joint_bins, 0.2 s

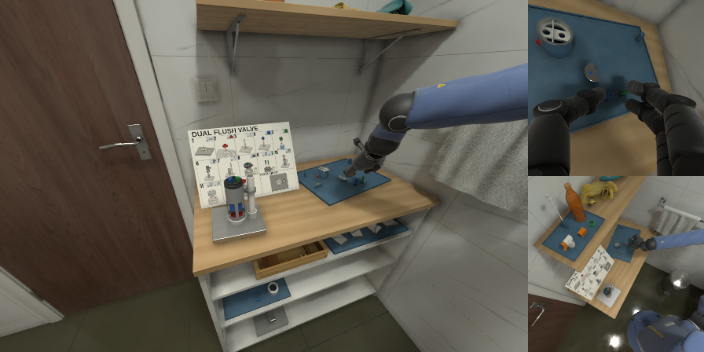R joints 130 34 -126 115 -58 -20 -136, 882 -189 95, 70 -5 -72, 36 -83 41, 30, tips 0 -27 176, 15 25 178, -15 25 178. Torso joints 420. Base. Head 16 31. Camera 142 20 460, 83 24 -51, 27 -96 0

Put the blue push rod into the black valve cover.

123 128 127 126 131 124 127 39 128 130 129 128 126 128 128 126 128 128 128 128 128 128 128
